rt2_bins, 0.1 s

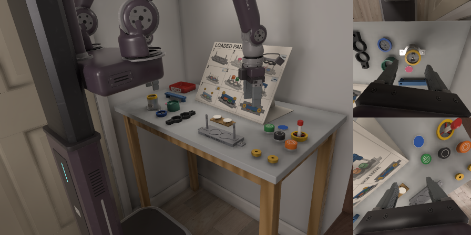R 384 -352 113, -1 1 -100, -60 -80 -1, 72. L 306 133 114, 1 0 -100, 22 97 0, 70. Base. Camera -385 -835 449, 59 70 -40, 73 -68 -10

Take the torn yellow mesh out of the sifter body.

0 130 107 128 128 127 117 59 128 128 128 128 128 128 65 128 128 128
